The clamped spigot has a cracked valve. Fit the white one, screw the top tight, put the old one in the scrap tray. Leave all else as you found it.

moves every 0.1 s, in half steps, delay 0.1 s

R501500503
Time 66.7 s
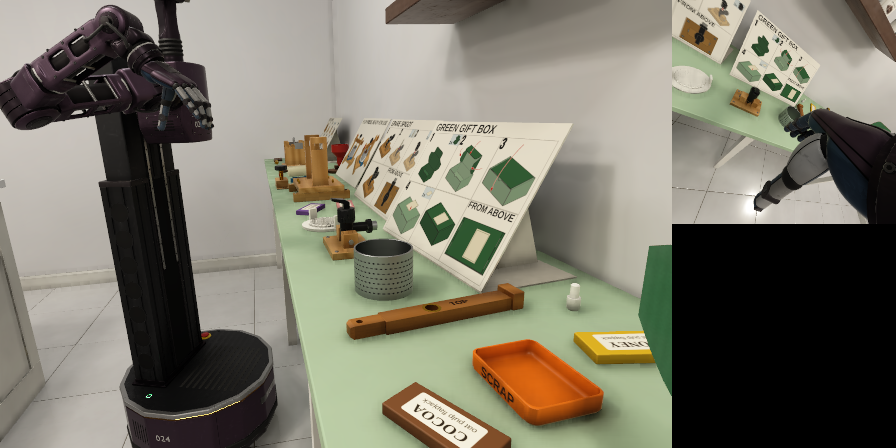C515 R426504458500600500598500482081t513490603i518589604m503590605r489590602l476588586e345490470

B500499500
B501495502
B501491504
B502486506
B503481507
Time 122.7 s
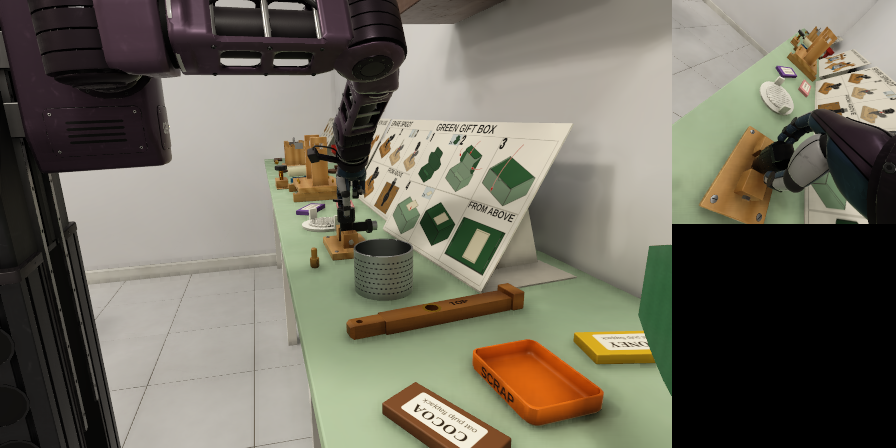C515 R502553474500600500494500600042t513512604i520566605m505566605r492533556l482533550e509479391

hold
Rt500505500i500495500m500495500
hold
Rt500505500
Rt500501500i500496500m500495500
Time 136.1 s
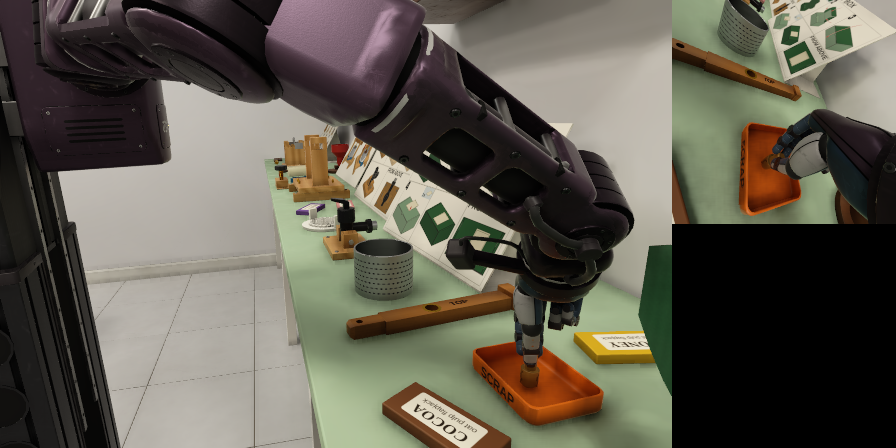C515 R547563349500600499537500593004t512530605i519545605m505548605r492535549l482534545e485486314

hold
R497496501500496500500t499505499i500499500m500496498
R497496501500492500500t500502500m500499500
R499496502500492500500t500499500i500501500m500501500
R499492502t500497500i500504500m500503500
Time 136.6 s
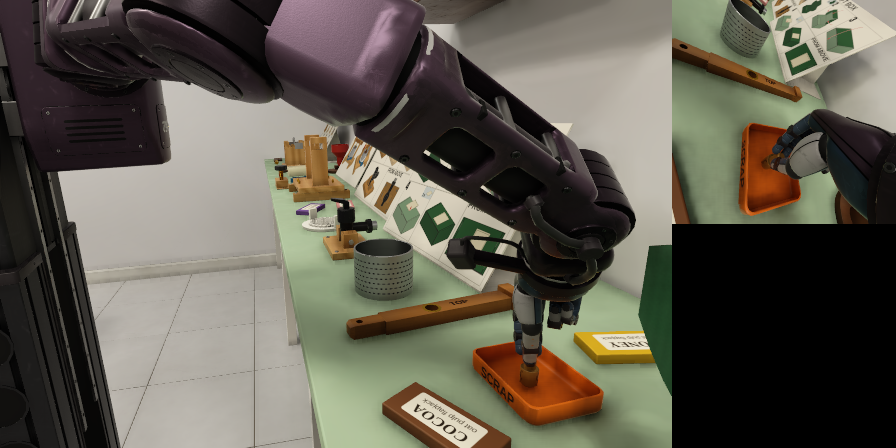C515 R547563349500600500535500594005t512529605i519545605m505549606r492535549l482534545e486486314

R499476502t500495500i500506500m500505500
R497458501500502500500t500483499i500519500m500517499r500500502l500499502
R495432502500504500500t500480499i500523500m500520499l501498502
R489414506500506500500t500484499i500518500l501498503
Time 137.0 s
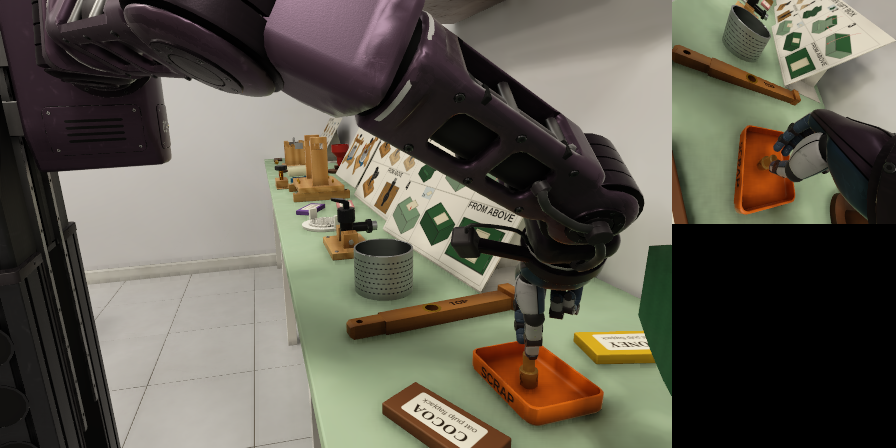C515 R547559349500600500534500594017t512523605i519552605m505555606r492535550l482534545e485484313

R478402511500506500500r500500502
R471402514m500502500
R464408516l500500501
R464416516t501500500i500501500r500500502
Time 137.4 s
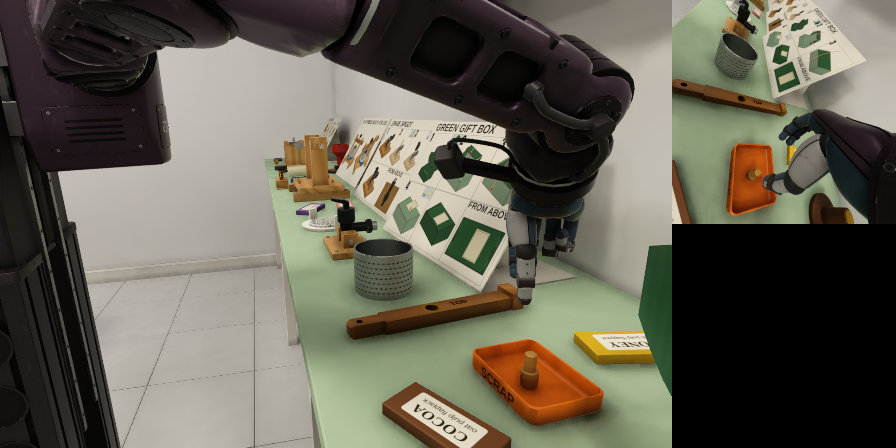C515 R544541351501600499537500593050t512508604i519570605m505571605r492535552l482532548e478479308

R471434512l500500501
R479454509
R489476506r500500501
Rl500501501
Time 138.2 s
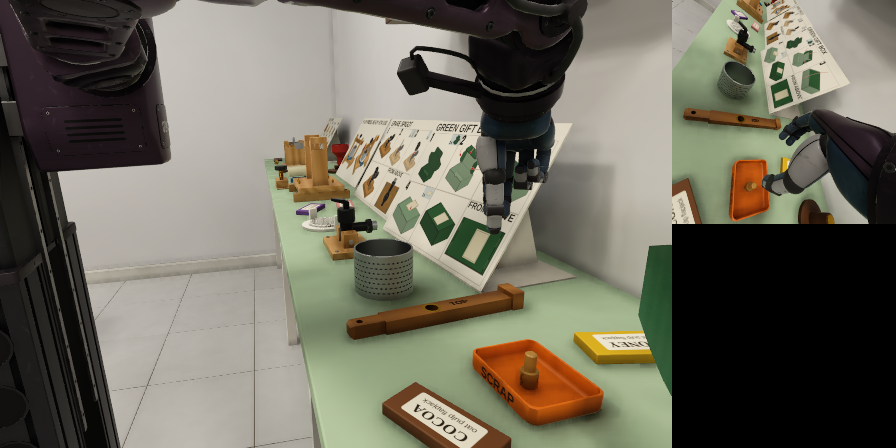C515 R538527353500600500537500593050t513508604i520570605m505571605r492534555l482533550e472477304

hold
hold
hold
hold
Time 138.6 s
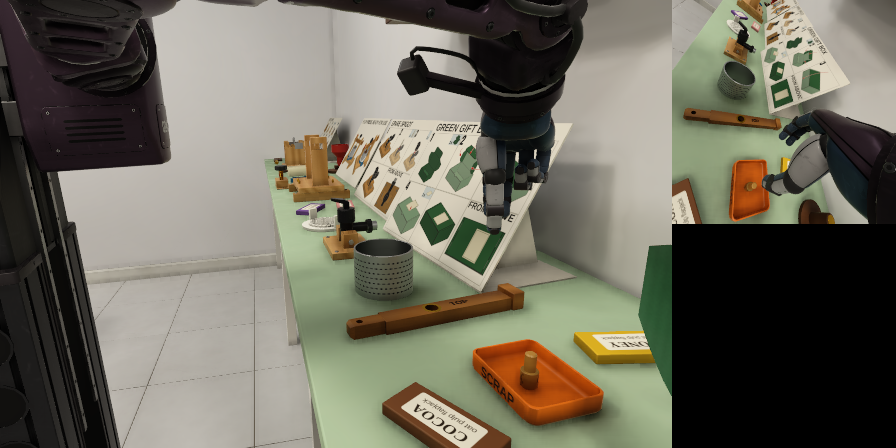C515 R538527353500600500537500593050t513508604i520570605m505571605r492534555l482533550e472477304

done
